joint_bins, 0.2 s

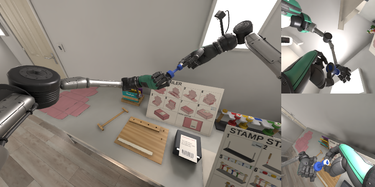R joints 89 32 -53 56 105 -86 42, 599 -117 410, -43 75 -50, 88 22 -43, 14, tips 14 30 124, 24 59 125, 7 60 125, -10 43 56, -22 42 51. L joints 100 27 -120 71 -134 -73 133, 556 -51 375, 46 -80 40, 87 49 -3, 16, tips 16 -24 106, 18 -66 108, 6 -44 70, -10 -41 62, -22 -39 56. Torso joints 298. Base. Head 9 31. Camera 121 13 570, 80 13 -58, 15 -99 -1

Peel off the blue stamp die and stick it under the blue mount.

128 128 128 128 128 128 128 0 128 128 128 128 128 128 128 128 128 128 128 128 128 128 128 128 128 128 128 128 128 128 41 128 128 128 128 127 129 128 128 128 128 129 129 128 128 128 128 128 128 128 128 128
